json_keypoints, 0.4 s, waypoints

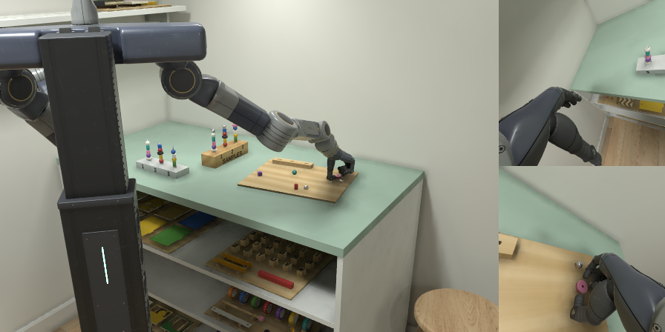R 359 -757 4, 1 -3 -100, 42 -91 4, 19, tips 17 24 106, 17 71 108, 7 44 74, -10 40 66, -22 39 59. L 495 182 218, 0 0 -100, -100 0 0, 96, tips 15 12 123, 21 -106 124, 4 -106 125, -13 -107 122, -28 -104 102. Base. Camera -1185 -183 683, 92 -15 -36, -17 -99 -2
{"right": {"points": [357.7, -752.7, 124.4, 351.0, -739.4, 3.7, 367.3, -774.4, 5.1], "thumb": [16.8, 23.6, 106.3], "index": [17.1, 70.7, 108.0], "middle": [6.6, 43.7, 74.3], "ring": [-10.2, 40.4, 65.6], "little": [-21.8, 39.2, 59.2]}, "left": {"points": [495.5, 181.4, 338.4, 437.3, 181.6, 218.5, 553.3, 181.6, 218.2], "thumb": [15.0, 12.0, 123.1], "index": [21.1, -105.7, 124.2], "middle": [4.0, -106.2, 125.3], "ring": [-12.5, -106.9, 121.5], "little": [-28.2, -104.4, 102.2]}, "base": [0.0, 0.0, 0.000]}

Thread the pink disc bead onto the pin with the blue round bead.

{"right": {"points": [357.6, -752.5, 124.2, 352.3, -742.4, 3.7, 365.7, -771.0, 4.8], "thumb": [17.8, 28.2, 106.4], "index": [18.1, 64.7, 108.0], "middle": [6.6, 43.8, 73.6], "ring": [-10.0, 40.4, 65.5], "little": [-21.4, 39.7, 58.8]}, "left": {"points": [495.4, 181.6, 338.3, 437.3, 181.8, 218.3, 553.3, 181.7, 218.2]}, "base": [-0.1, 0.1, 0.000]}
